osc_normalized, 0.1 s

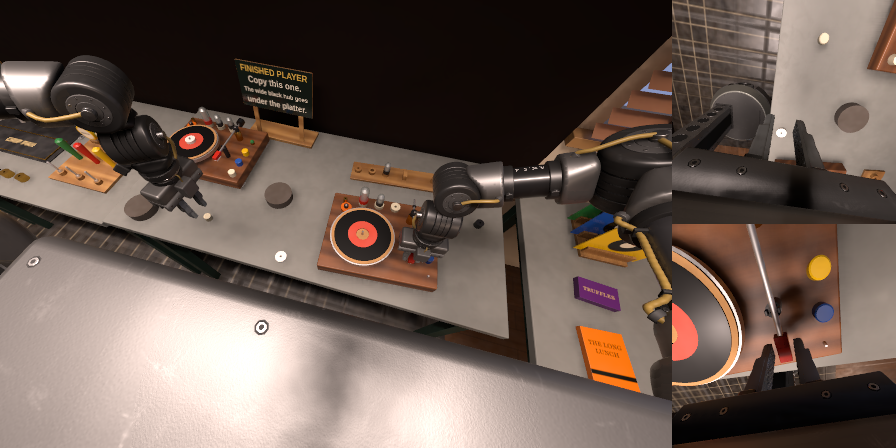R 416 -128 106, -1 0 -100, 5 -100 0, 26. L 346 429 252, 0 0 -100, 99 -11 0, 26. Base. Camera 114 17 752, 47 12 -87, 25 -97 0

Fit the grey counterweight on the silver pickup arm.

[0.014, -0.022, 0.085, 0.004, 0.015, -0.042, 0.16, 0.000, 0.000, 0.000, 0.000, 0.000, 0.000, 0.53, 0.000, 0.000, 0.000]
